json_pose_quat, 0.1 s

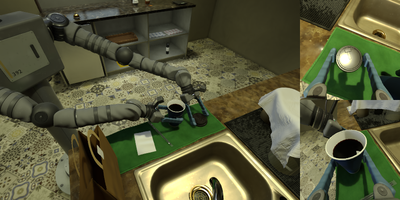R 720 282 73, 57 68 -47, 77 -64 0, 72. L 831 361 26, 61 -24 -76, -37 -93 0, 90. Camera 889 -241 684, -38 62 -69, 86 51 -2
{"right": {"position": [0.720, 0.282, 0.073], "rotation": [0.218, -0.776, -0.362, -0.468], "gripper": 0.072}, "left": {"position": [0.831, 0.361, 0.026], "rotation": [0.066, 0.921, -0.174, 0.344], "gripper": 0.090}}

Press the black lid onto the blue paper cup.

{"right": {"gripper": 0.070}, "left": {"position": [0.830, 0.362, 0.053], "rotation": [0.076, 0.915, -0.202, 0.341], "gripper": 0.083}}
